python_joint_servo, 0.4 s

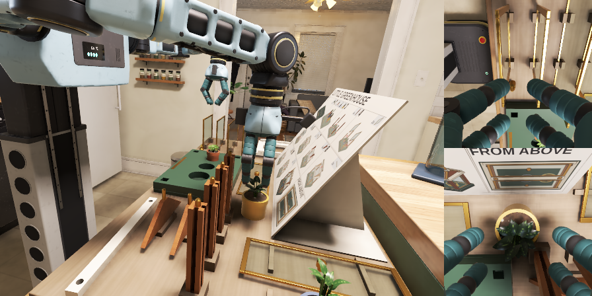R joints 88 26 -97 68 -89 81 -48, 576 -151 113, 1 0 -100, -1 -100 0, 58, tips 18 -37 131, 19 38 131, -19 37 131, -19 -37 131. L joints 91 84 -88 128 -80 86 43, 367 278 193, 0 -18 -98, 100 0 0, 14, tips 19 15 131, 19 -15 131, -19 -15 131, -19 15 131. Torso joints 724. Base. Camera 591 -596 295, -19 93 -30, 97 22 7
right.servo_j([1.532, 0.451, -1.699, 1.178, -1.553, 1.417, -0.835])
right.gripper.move(0.058)
right.move_thumb(0.018, -0.037, 0.131)
right.move_index(0.019, 0.038, 0.131)
right.move_middle(-0.019, 0.037, 0.131)
right.move_ring(-0.019, -0.037, 0.131)
left.servo_j([1.594, 1.470, -1.528, 2.234, -1.400, 1.499, 0.759])
left.gripper.move(0.014)
left.move_thumb(0.019, 0.015, 0.131)
left.move_index(0.019, -0.015, 0.131)
left.move_middle(-0.019, -0.015, 0.131)
left.move_ring(-0.019, 0.015, 0.131)
torso.move(0.724)
base.move(0.000, 0.000, 0.000)

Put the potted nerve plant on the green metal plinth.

right.servo_j([1.470, 0.411, -1.716, 1.101, -1.570, 1.366, -0.866])
right.gripper.move(0.059)
left.servo_j([1.594, 1.469, -1.529, 2.232, -1.400, 1.499, 0.758])
left.gripper.move(0.015)
left.move_thumb(0.019, 0.015, 0.132)
left.move_ring(-0.019, 0.016, 0.131)
